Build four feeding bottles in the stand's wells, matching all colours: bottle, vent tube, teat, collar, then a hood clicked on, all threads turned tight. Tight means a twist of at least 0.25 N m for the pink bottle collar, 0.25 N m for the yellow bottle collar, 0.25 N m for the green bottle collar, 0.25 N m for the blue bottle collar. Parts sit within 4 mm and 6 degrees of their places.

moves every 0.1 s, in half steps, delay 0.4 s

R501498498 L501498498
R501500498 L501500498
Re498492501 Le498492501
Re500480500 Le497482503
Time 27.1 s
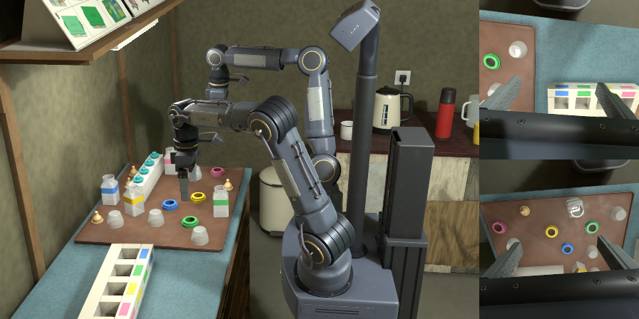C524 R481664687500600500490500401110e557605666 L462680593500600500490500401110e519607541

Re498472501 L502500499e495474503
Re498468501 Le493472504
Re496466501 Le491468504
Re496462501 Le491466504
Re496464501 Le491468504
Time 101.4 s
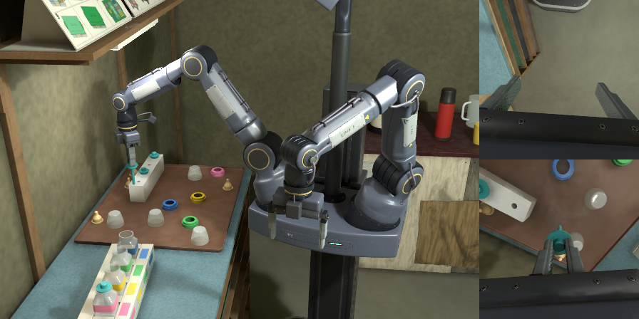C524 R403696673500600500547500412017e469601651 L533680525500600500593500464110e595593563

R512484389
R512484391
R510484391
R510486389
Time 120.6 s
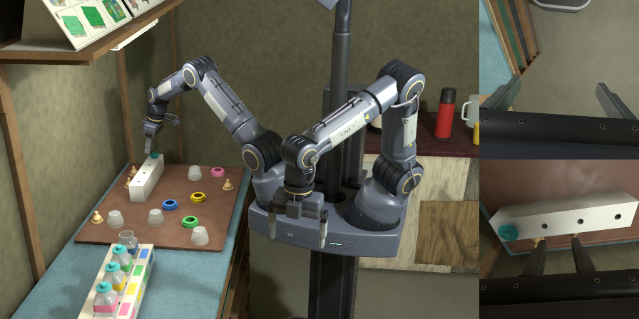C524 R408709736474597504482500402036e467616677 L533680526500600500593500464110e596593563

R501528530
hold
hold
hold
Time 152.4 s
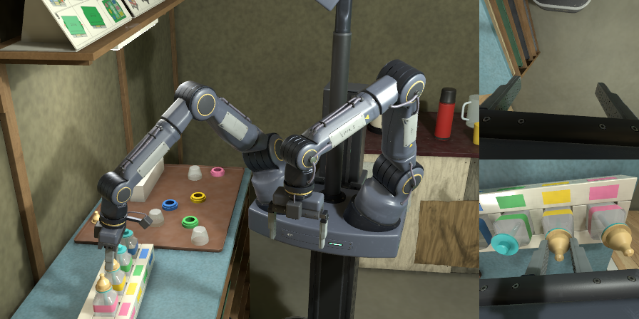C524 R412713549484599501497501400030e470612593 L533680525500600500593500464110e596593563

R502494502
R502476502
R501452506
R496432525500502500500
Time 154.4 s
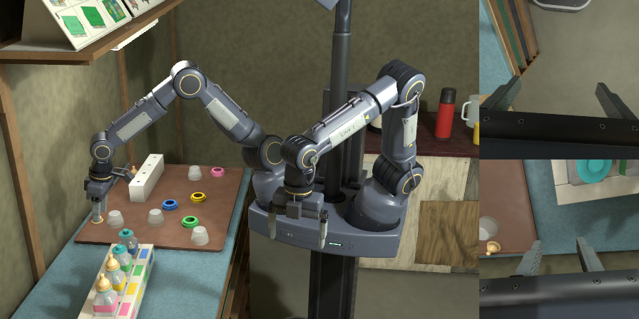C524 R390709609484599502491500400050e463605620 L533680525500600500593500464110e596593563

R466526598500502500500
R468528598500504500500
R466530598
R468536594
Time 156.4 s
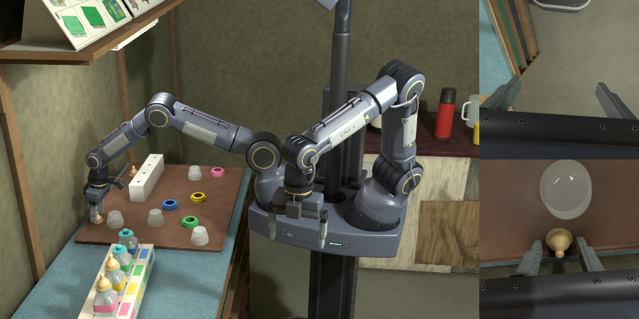C524 R370742662484599502486500401050e440636643 L532680525500600500593500464110e596593563

R502498502500500500478
hold
hold
hold
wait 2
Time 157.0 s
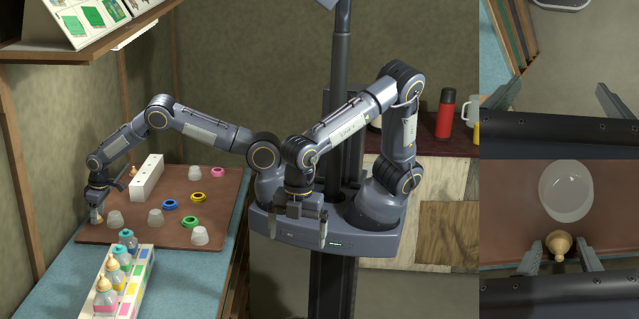C524 R370744662484599502486499401050e439637643 L533680525500600500593500464110e596593563

R502496502500500500497
R502494502
R502488500
R504472497
R506452489
R519436465
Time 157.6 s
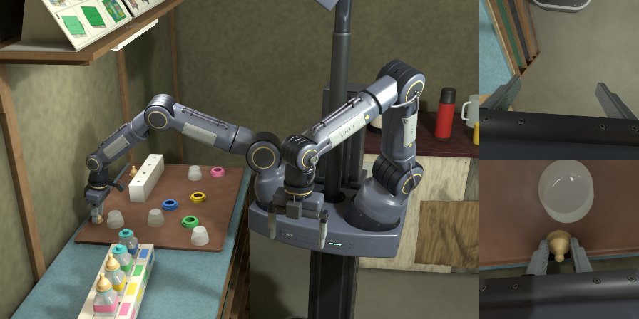C524 R370744662484599502486500401030e439637643 L533680525500600500593500464110e596593563

R531430439500498500500
R539432421500496500500
R542444415
R545454410500498500500
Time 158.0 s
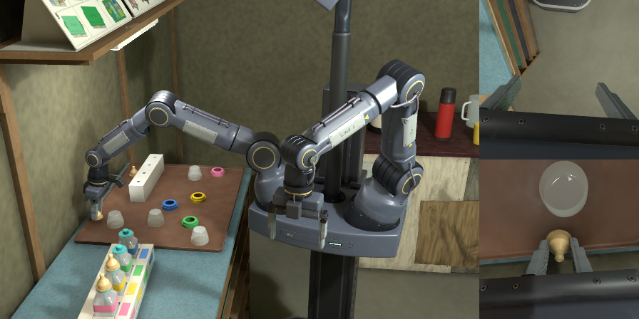C524 R371738661484599502486500401030e441633642 L533680525500600500593500464110e596593563

R545458408500496500500
R544460406500496500500
R546462406500496500500
R548464406
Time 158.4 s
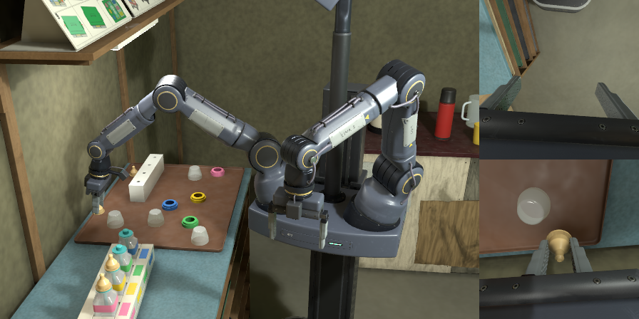C524 R378725645484599502488500401030e449619634 L533680525500600500593500464110e596593563

R546464406500496498500
R544466406
R545466408500496500500
R548464404
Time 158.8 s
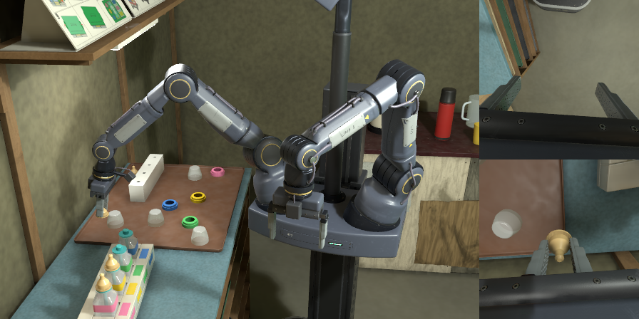C524 R386717627483599501490500401030e458609626 L533680525500600500593500464110e596593563

R546466406500496500500
R548466402
R546470404498496500500
R546482406
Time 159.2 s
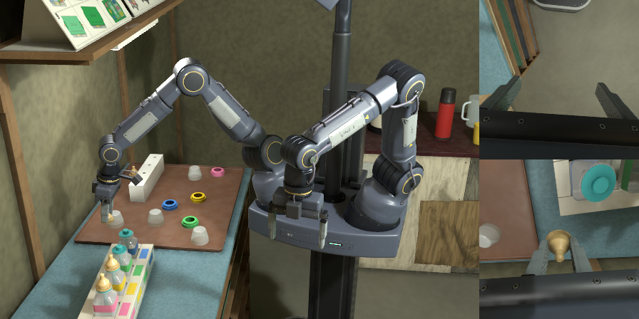C524 R397709604484599501493500400030e466603620 L532680525500600500593500464110e596593563

R543496411500498500500
R528520443500498500500
R513536478
R504528499
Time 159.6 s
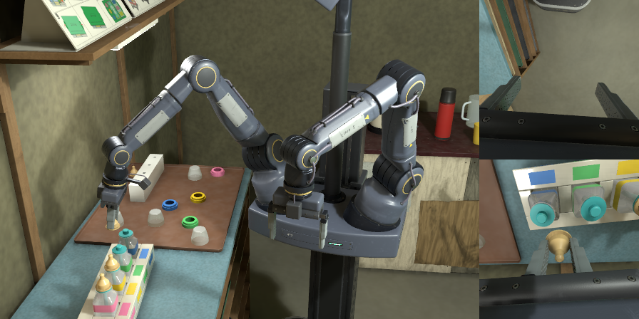C524 R407703583483599500496500400030e473599614 L533680525500600500593500464110e596593563

hold
R503498504
hold
R502498502
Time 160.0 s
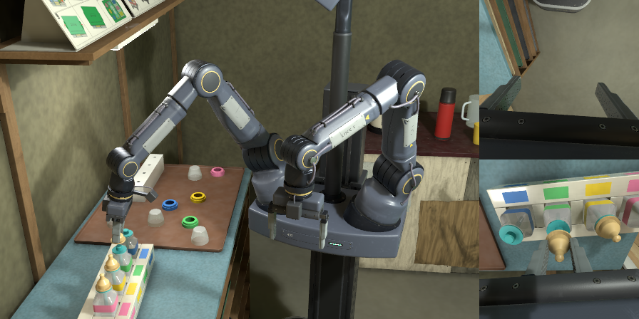C524 R412706570483599500497500400030e474601607 L533680525500600500593500464110e596593563

R502502502
R502508502
R502512502
R502514500
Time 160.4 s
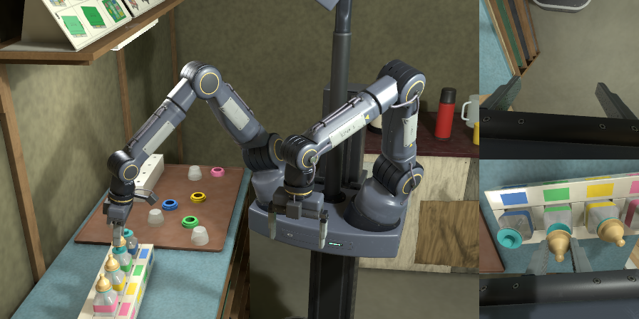C524 R412708571483599500497499400030e473602607 L533680525500600500593500464110e596593563

R502516500
R504514501
R504508501
hold
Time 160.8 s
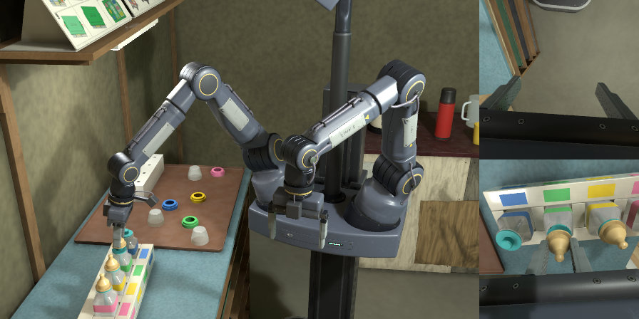C524 R412709571483599500497499400030e472602606 L533680525500600500593500464110e596593563

hold
R502498502500500500520
hold
hold
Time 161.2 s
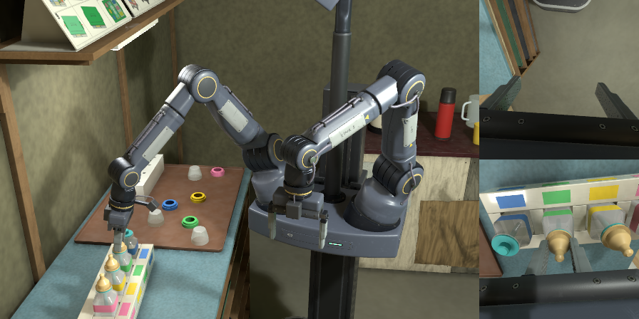C524 R412713571483599500497499400030e472604605 L533680525500600500593500464110e596593563

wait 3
R502494502
R502474502
R501450506
R498428527500502500500
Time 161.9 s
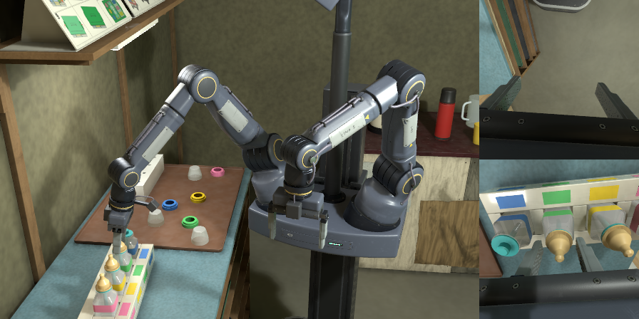C524 R412713571484599500497499400050e471604605 L533680525500600500593500464110e596593563

R496422553500504502500
R492440580501506504500
R489468599501508504500
R484490610501510504500
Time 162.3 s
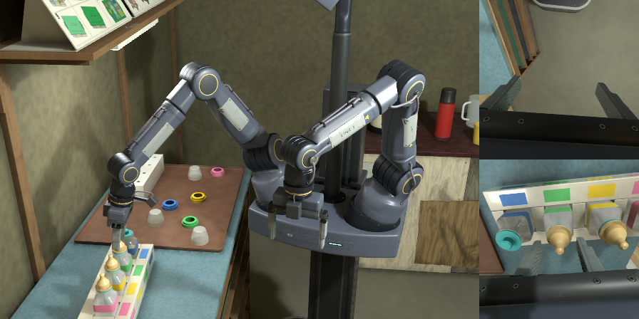C524 R412709571484599500497499400050e473602607 L532680525500600500593500464110e596593563

R486504607501510504500
R487514611501510506500
R487516611501510506500
R486516611503510506500
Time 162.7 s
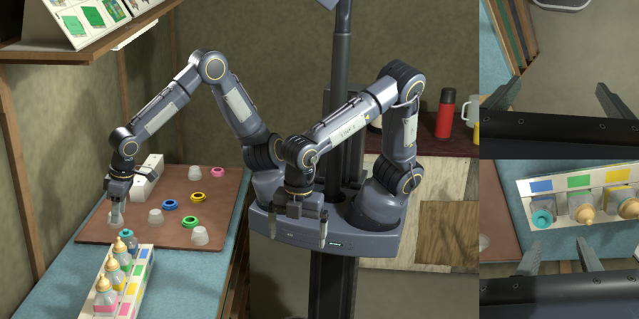C524 R411696584482598500494499400050e478595620 L533680525500600500593500464110e596593563

R486518611503508506500
R486518609501508504500
R487518611501510504500
R486516609501510506500
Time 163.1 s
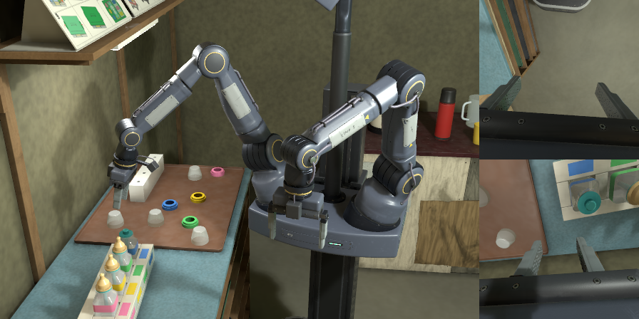C524 R407698610478598502485499401050e479593629 L533680525500600500593500464110e596593563

R486516607501510506500
R487518611503510506500
R486518609503510506500
R486516609503508506500
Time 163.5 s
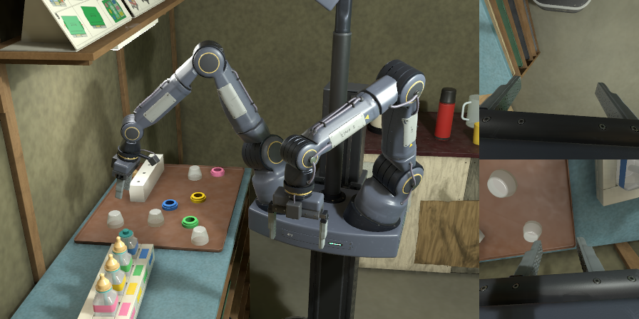C524 R403702634475597505479499402050e477594633 L533680525500600500593500464110e596593563

R486516609501508504500
R486518609501510506500
R488518609503510506500
R488516611503510506500
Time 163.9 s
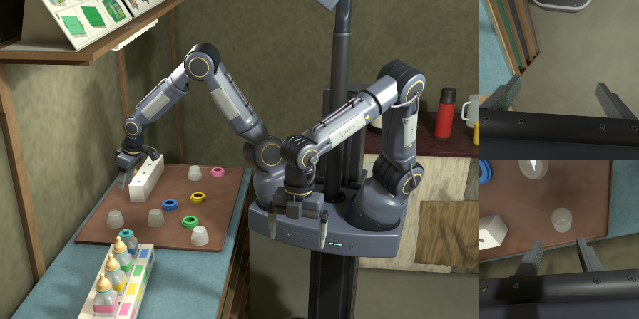C524 R400707657472596508471500404050e472597637 L533680525500600500593500464110e596593563

R487516613503510506500
R486518607503508506500
R487518611503508506500
R488516609501510504500
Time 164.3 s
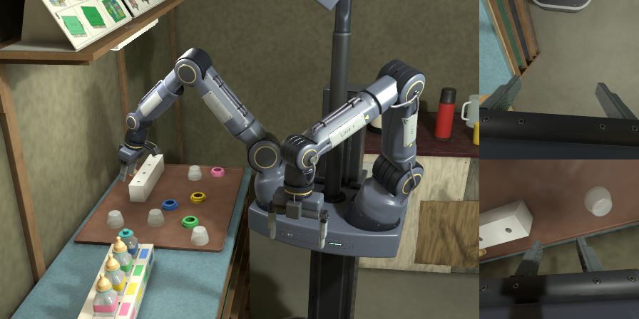C524 R396711680469595511465500406050e464603643 L533680525500600500593500464110e596593563

R488516611503510504500
R486518609503510506500
R486518609503510506500
R488518609503508506500
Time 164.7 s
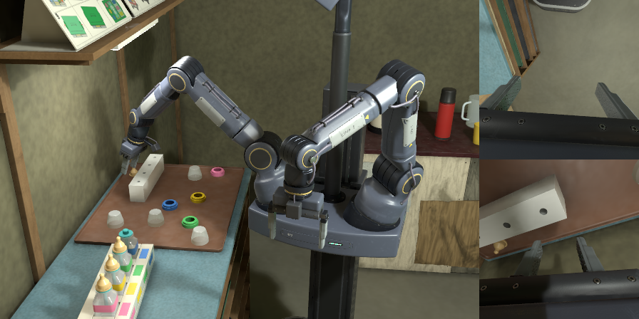C524 R393715704467593515459500409050e457612653 L533680525500600500593500464110e596593563

R488520609503508506500
R488526605503508504500
R487532599503506504500
R492536568
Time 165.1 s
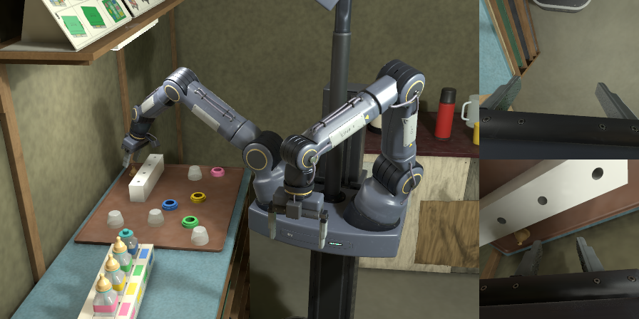C524 R390719728466592518452500412050e452624665 L533680525500600500593500464110e596593563

R497536537
R498522512
R500506502
hold
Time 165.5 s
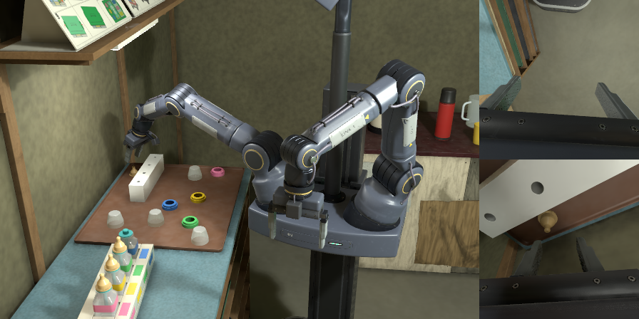C524 R386725751464591522448500415050e451642679 L533680526500600500593500464110e596593563

hold
hold
hold
R502514500
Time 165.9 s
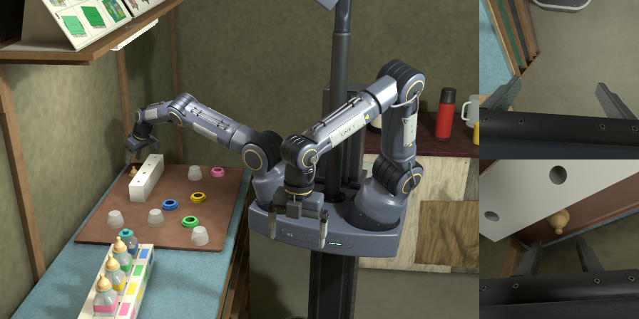C524 R386730755464591522448500415050e451650684 L533680526500600500593500464110e596593563

R502530500500502500500
R502544500
R500548500
R502544500
R502528502
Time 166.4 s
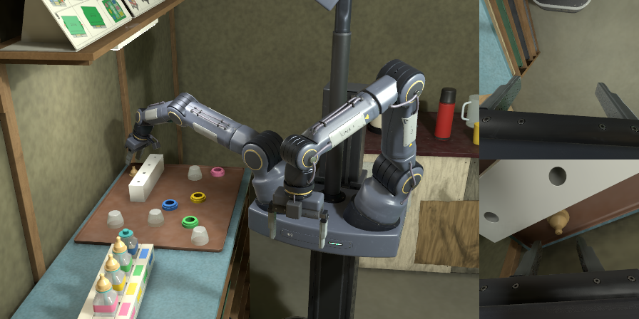C524 R386730755464591522448500415050e451650684 L533680526500600500593500464110e596593563

R504512501
hold
hold
hold
